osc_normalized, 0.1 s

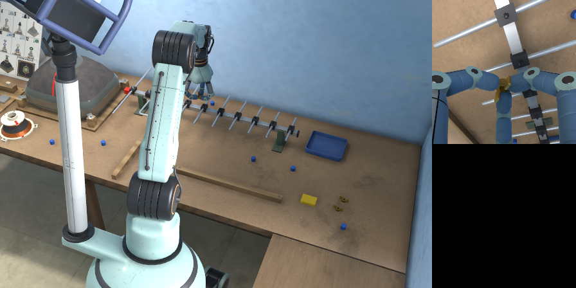R 512 111 860, 0 0 -100, 67 -75 0, 9, tips 0 -14 132, 10 6 131, -10 6 132. Base. Camera -751 -471 1915, 68 28 -68, 38 -92 0

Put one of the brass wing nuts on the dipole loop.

[0.029, 0.161, -0.009, 0.004, -0.003, 0.118, 1.00, 0.000, 0.000, 0.000, 0.000, 0.000, 0.000, 0.000, 0.000, 0.000, 0.000, 0.000, 0.000]
